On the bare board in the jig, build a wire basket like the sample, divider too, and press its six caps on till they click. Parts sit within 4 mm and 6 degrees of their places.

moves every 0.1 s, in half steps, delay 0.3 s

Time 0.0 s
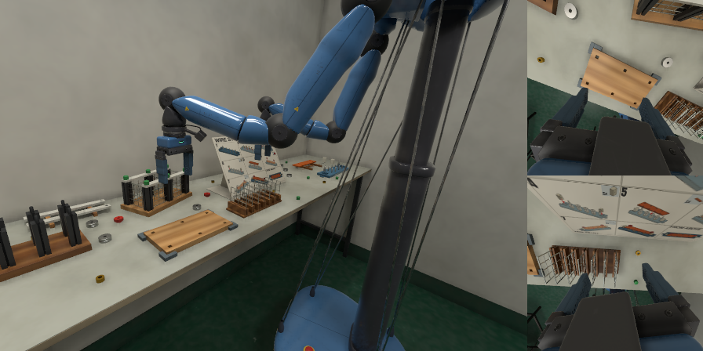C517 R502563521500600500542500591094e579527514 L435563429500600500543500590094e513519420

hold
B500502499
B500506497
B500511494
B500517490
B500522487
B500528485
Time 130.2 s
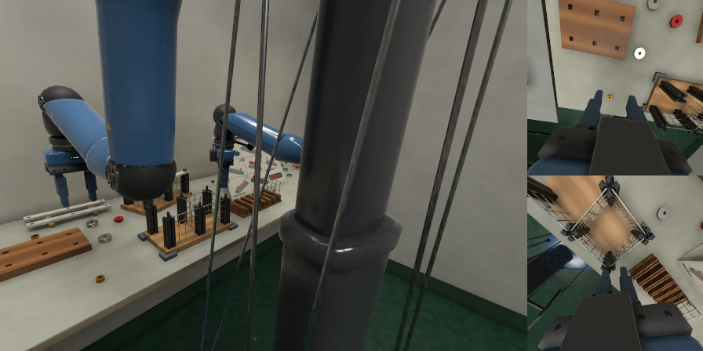C517 R470572446499600500472500596019e538529406 L390567386500600500565500576044e453530342

R554512579502538499500
R552514579502538499500
R552514579499538498500
R552512579499538498500
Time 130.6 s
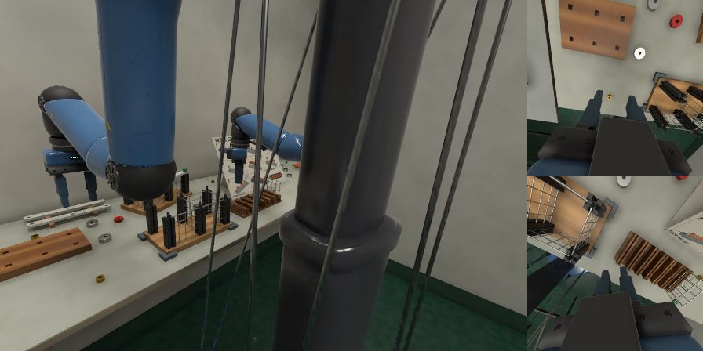C517 R482574464499600500501500600019e539529408 L390567386500600500565500576044e453530342

R551512582502538499500
R550514580502538499500
R552514577501538498500
R552512577502536499500
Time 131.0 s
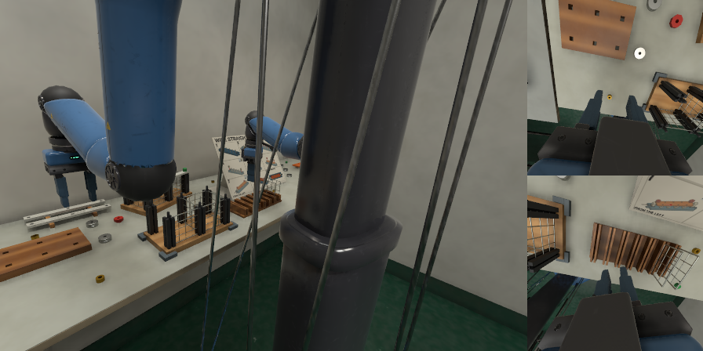C517 R493577479500600499527501596019e538529414 L390567386500600500565500576044e453530342

R548510572502534499500
R535508555502526499500
R521504534500516500500
R510502514
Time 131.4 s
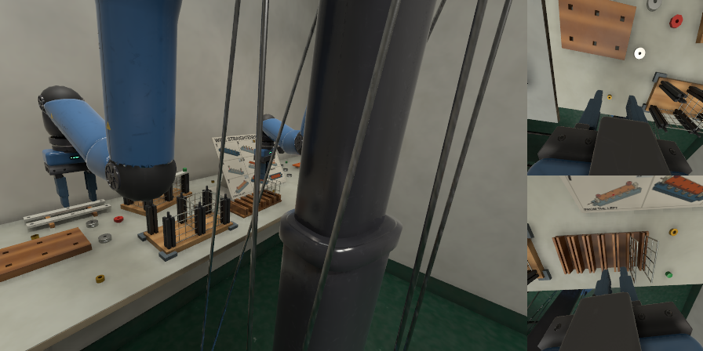C517 R504580497500600500553500585019e537526424 L390567386500600500565500576044e453530342

hold
hold
hold
hold
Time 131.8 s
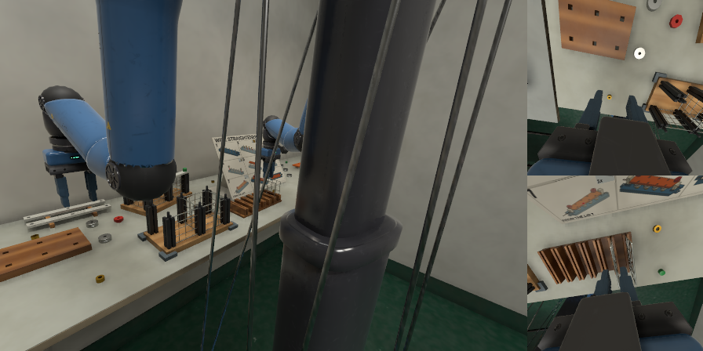C517 R510581505500600499564501576019e536525430 L390567386500600499565500576044e453530342

hold
R501508502
R500520500
R500536500
R500550500
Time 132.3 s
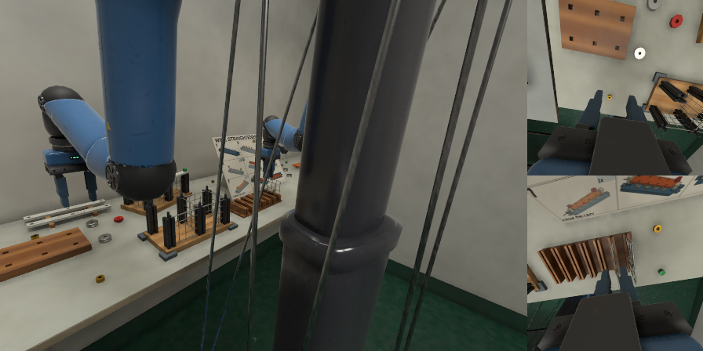C517 R509581505500600500564500577019e536525429 L390567386500600500565500576044e453530342

R500554500502500499500
R500548500
R500536500
R500522500500500500481
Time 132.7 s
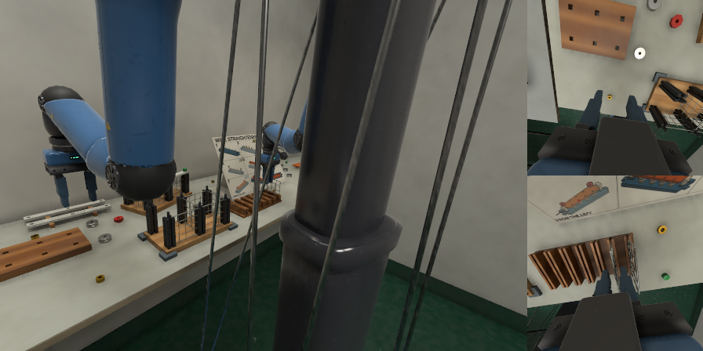C517 R509589505500600500564500577019e536524430 L390567386500600500565500576044e453530342

R500510500
R500504500
hold
hold
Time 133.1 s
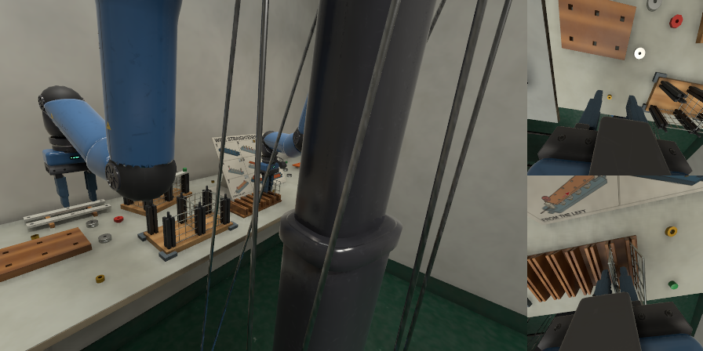C517 R509598505500600500564500577019e536524431 L390567386500600500565500576044e453530342

hold
hold
hold
R500478500
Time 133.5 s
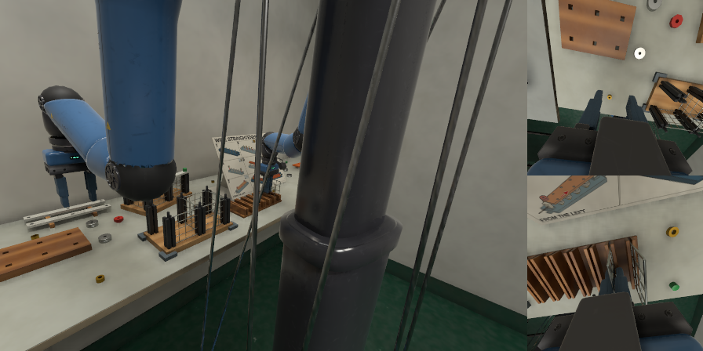C517 R509598505500600500564500577006e536524431 L390567386500600500565500576044e453530342

R500454500
R500426500
R499404498
R497396495
R492402492500496500500
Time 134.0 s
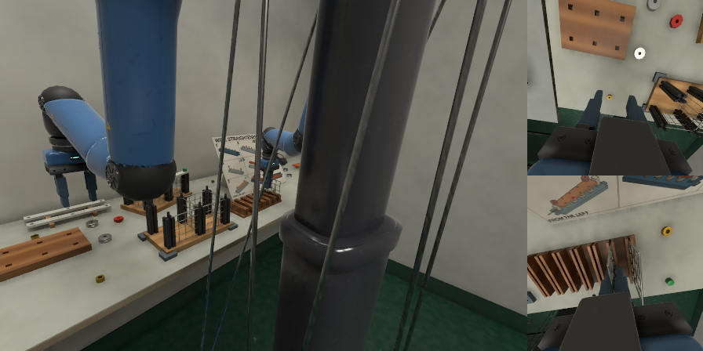C517 R509591505500600500564500577006e536524430 L390567386500600499565500576044e453530342

R481418482500490500500
R467438469498482499500
R453462457498474499500
R440480446498468501500
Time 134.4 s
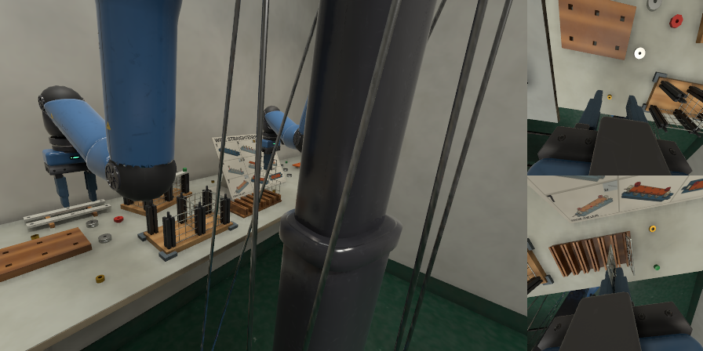C517 R508570504500600501563499578006e536525429 L390567386500600499565500576044e453530342

R433492437500464500500
R431498436500462500500
R431500434498462501500
R431500434499462502500
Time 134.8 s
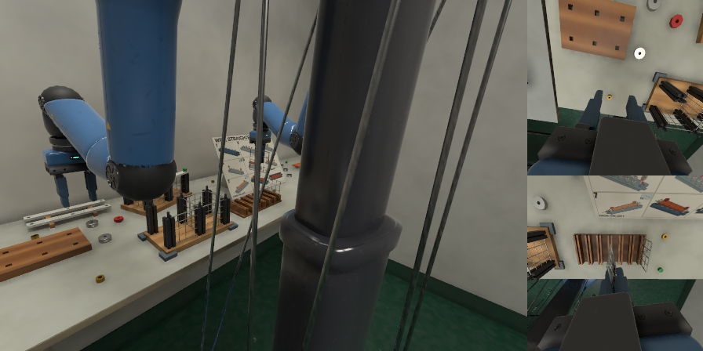C517 R497562494500600501545499589006e534525426 L390567386500600499565500576044e453530342

R431500434501462502500
R429500436500462500500
R429500436498462501500
R429498436498462501500
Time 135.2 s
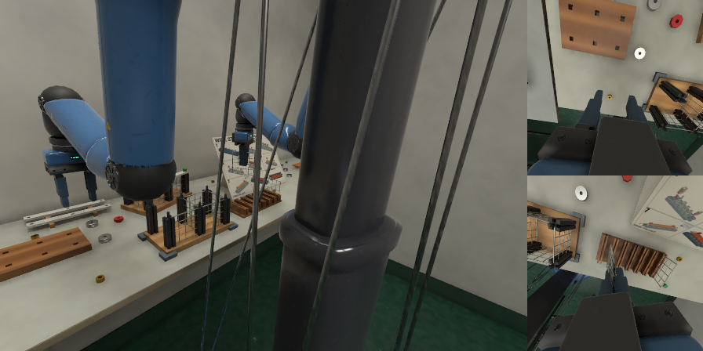C517 R483562481500600501520499598006e531526420 L390567386500600499565500576044e453530342

R429498434500462500500
R431500434501462502500
R431500436499462502500
R429498436498462501500
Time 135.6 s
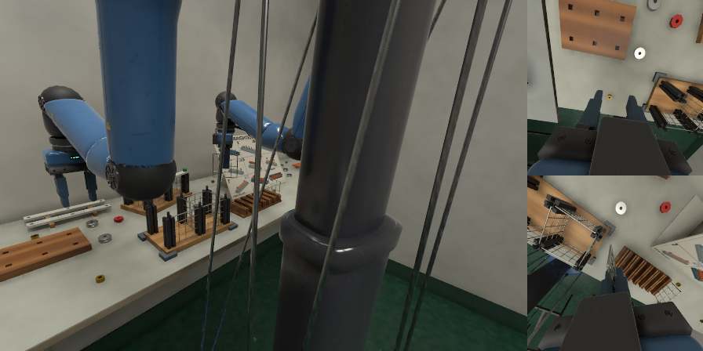C517 R465562464501600501487499599006e527526417 L390567386500600499565500576044e453530342

R429498434498462501500
R429500436500462500500
R431500436500462500500
R433500437499464502500
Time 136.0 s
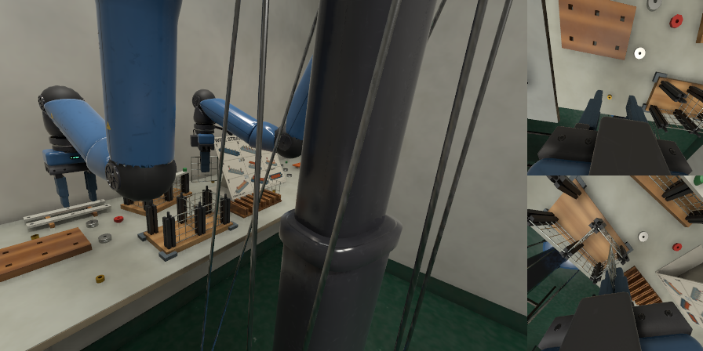C517 R450562450500600500459500591006e520525415 L390567386500600499565500576044e453530342

R439500444499468502500
R450502451500472500500
R462506465500478500500
R472508474499484502500
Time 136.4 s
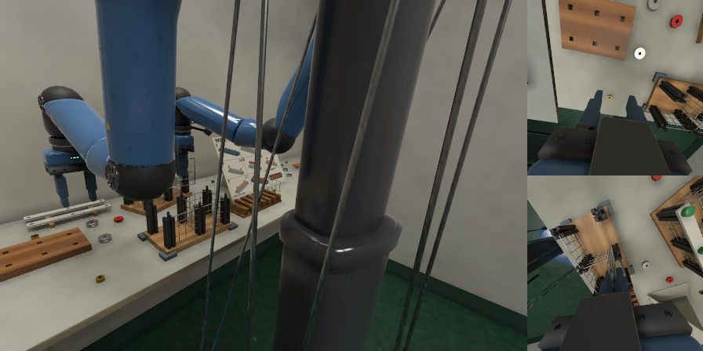C517 R435562436500600500435500576006e511522412 L390567386500600499565500576044e453530342

R486508485
R494510493500496500500
R498508499
R500504500
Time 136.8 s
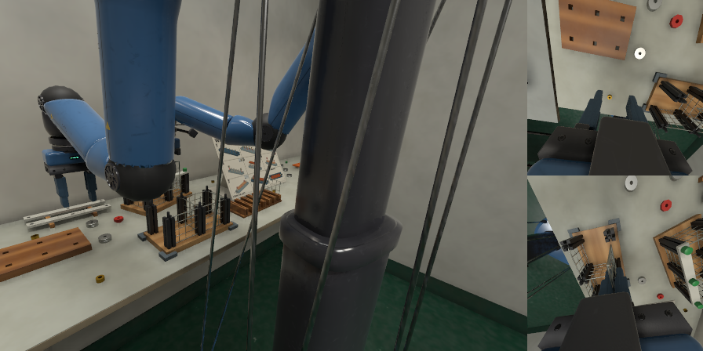C517 R427564428500600500424500565006e504519411 L390567386500600500565500576044e453530342

hold
hold
R500500500
hold
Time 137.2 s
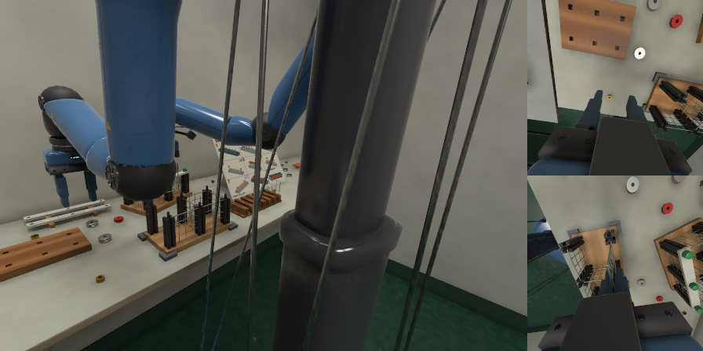C517 R426565428500600500423500564006e504519410 L390567386500600500565500576044e453530342

hold
R500500500
R502502499
R502504501
R502508501
R502516501
R502522499
R502526499
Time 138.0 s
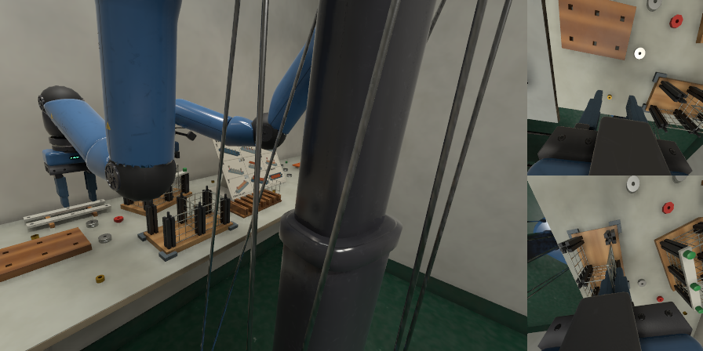C517 R427566428500600500424500564006e504519410 L390567386500600500565500576044e453530342

R500530500
R500538500
R500548500
R500560500
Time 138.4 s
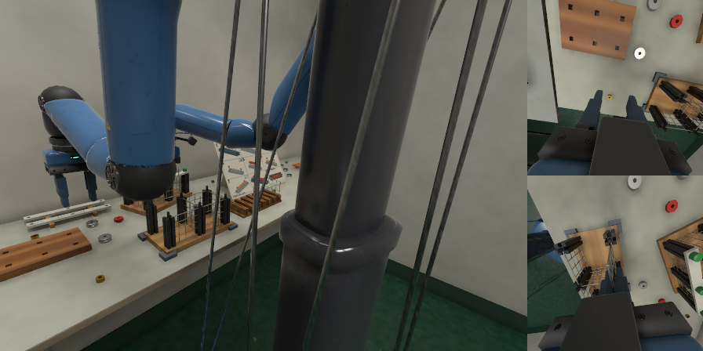C517 R427571428500600500424500564006e505519410 L390567386500600500565500576044e453530342

R500568500
R500564500
R500552500
R500536500
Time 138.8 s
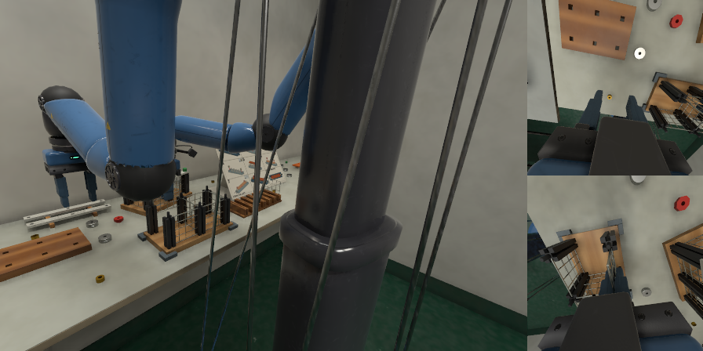C517 R427582428500600500424500564006e505519410 L390567386500600500565500576044e453530342

R502522499
R502512499
R502508499
hold
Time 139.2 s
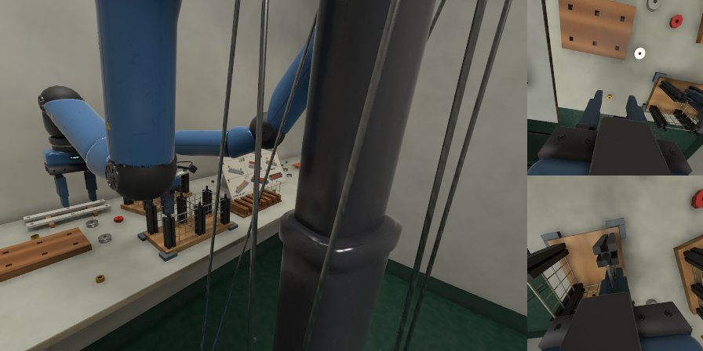C517 R427593428500600500424500564006e503518411 L390567386500600500565500576044e453530342

hold
R500502500500500500515
R500502500500500500513
hold
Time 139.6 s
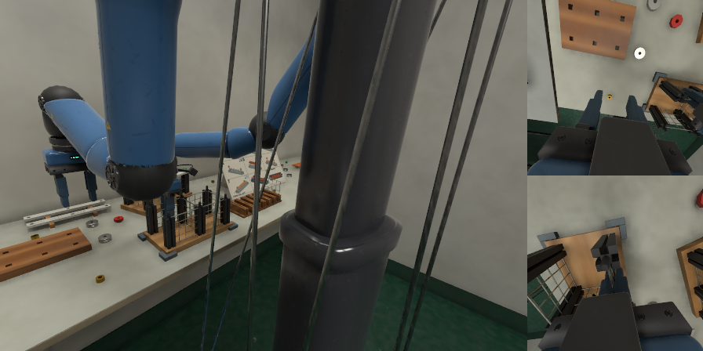C517 R427596428500600500424500564006e503518411 L390567386500600500565500576044e453530342

hold
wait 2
R500498500
hold
hold
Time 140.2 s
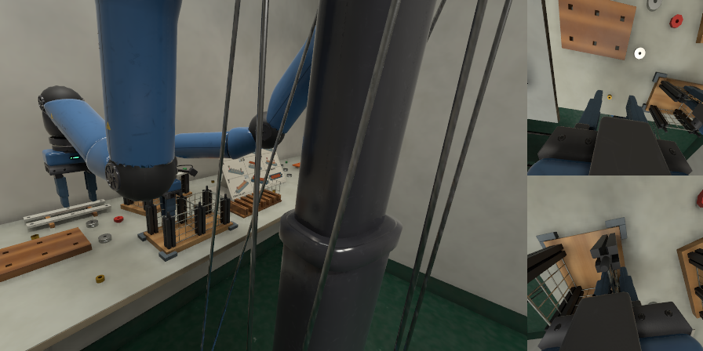C517 R427596428500600500424500564019e503518411 L390567386500600499565500576044e453530342

hold
R500480500
R500456500
R502432501500502500500
R508416506500504500500
R522420519500510500500
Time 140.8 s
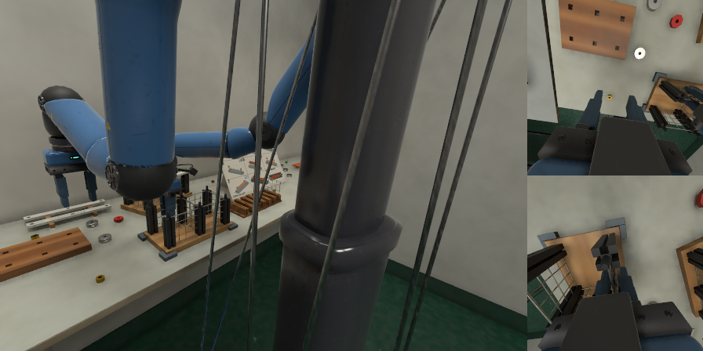C517 R427594428500600500424500564019e503519410 L390567386500600500565500576044e453530342

R535438532499516498500
R549460545499524498500
R561480558500532500500
R569492566500536500500
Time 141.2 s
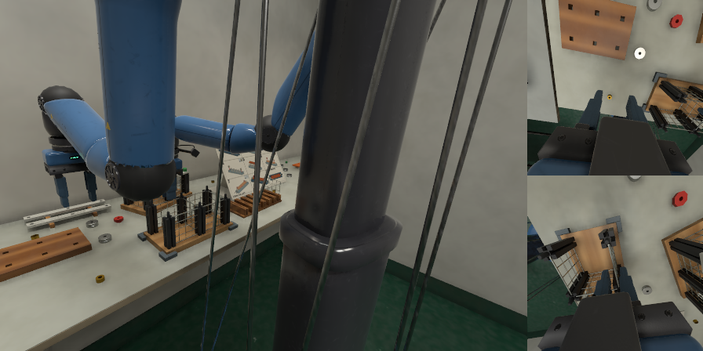C517 R429578430499600500426499567019e507521410 L390567386500600500565500576044e453530342

R574498569499538498500
R577500571499538498500
R574500569500538500500
R572500570502538499500
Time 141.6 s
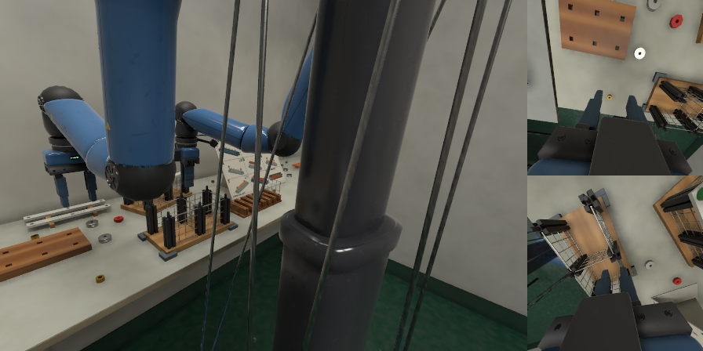C517 R442572442499600500443499582019e516524413 L390567386500600500565500576044e453530342

R574502569501538498500
R574504569499538498500
R575506571500538500500
R575510571502538499500
